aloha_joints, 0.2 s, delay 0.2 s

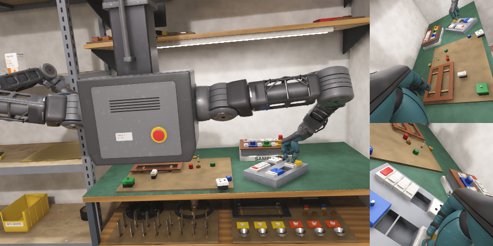R joints 53 102 -80 100 134 -43 -73, 388 -530 66, 0 0 -100, 70 72 0, 0, tips 16 37 123, 16 58 124, 6 44 75, -10 40 66. L joints 63 117 -47 127 136 -70 -46, 323 380 328, 1 1 -100, -51 86 0, 96, tips 15 12 123, 21 -106 124, 4 -106 125, -13 -107 122. Torso joints 379. Base. Camera -924 -256 538, 97 13 -21, 12 -99 -8
[1.097, 2.038, -0.815, 2.220, 2.377, -1.223, -0.810, 1.00, 0.015, 0.012, 0.123, 0.021, -0.106, 0.124, 0.004, -0.106, 0.125, -0.013, -0.107, 0.122, 0.918, 1.784, -1.397, 1.752, 2.334, -0.753, -1.282, 0.00, 0.016, 0.037, 0.123, 0.016, 0.058, 0.124, 0.006, 0.044, 0.075, -0.010, 0.040, 0.066, 0.379, 0.000, 0.000, 0.000]

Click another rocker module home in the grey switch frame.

[1.099, 2.037, -0.809, 2.216, 2.379, -1.231, -0.808, 1.00, 0.015, 0.012, 0.123, 0.021, -0.106, 0.124, 0.004, -0.106, 0.125, -0.013, -0.107, 0.122, 0.915, 1.776, -1.393, 1.745, 2.321, -0.762, -1.272, 0.26, 0.013, 0.019, 0.125, 0.013, 0.075, 0.126, 0.006, 0.044, 0.075, -0.010, 0.040, 0.066, 0.377, 0.000, 0.000, 0.000]
